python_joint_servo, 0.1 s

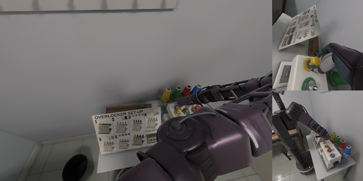R joints 52 127 -111 108 -6 31 64, 134 -481 243, 0 0 -100, 92 39 0, 18, tips 13 18 105, 13 60 106, 5 36 62, -9 34 55, -19 34 49. Torso joints 769. Base. Head -45 46. Camera 106 -61 751, 49 -49 -72, -71 -71 0
arm.servo_j([0.912, 2.220, -1.943, 1.877, -0.110, 0.541, 1.122])
arm.gripper.move(0.018)
arm.move_thumb(0.013, 0.018, 0.105)
arm.move_index(0.013, 0.060, 0.106)
arm.move_middle(0.005, 0.036, 0.062)
arm.move_ring(-0.009, 0.034, 0.055)
arm.move_little(-0.019, 0.034, 0.049)
torso.move(0.769)
base.move(0.000, 0.000, 0.000)
head.move(-0.785, 0.804)

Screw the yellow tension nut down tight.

arm.servo_j([0.911, 2.221, -1.943, 1.879, -0.111, 0.540, 1.123])
arm.gripper.move(0.014)
arm.move_thumb(0.013, 0.022, 0.105)
arm.move_index(0.013, 0.056, 0.106)
arm.move_little(-0.018, 0.033, 0.050)
head.move(-0.782, 0.804)
